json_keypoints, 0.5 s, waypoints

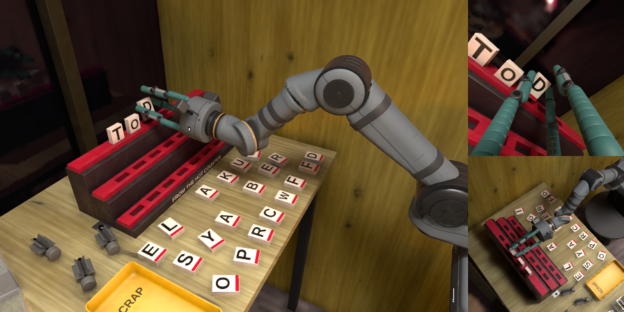R 917 45 204, 100 0 7, -7 1 100, 43. Base. Camera 323 637 571, 41 -72 -55, -87 -50 0
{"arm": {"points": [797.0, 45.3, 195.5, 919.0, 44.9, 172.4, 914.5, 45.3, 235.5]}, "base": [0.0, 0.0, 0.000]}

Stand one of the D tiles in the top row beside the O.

{"arm": {"points": [800.3, 45.0, 181.0, 923.6, 45.2, 168.7, 914.3, 45.7, 229.4]}, "base": [-0.1, 0.0, 0.000]}
